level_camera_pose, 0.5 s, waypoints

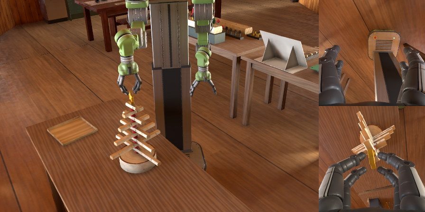R -178 697 1435, 0 100 0, 96 0 26, 23, tips 19 -20 146, 18 20 147, -18 20 147, -18 -20 146. L 223 945 1862, 0 100 0, -100 0 -5, 126, tips 18 74 147, 18 -74 147, -18 -74 147, -18 74 147. Base. Camera 1131, -3 48 88, 100 6 0
R455674609500600500596500526023t500500500i500500500m500500500r500500500 L556736716500600500400500495126t500500500i500500500m500500500r500500500 B500500500

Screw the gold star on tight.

R456674609500600500519500598023
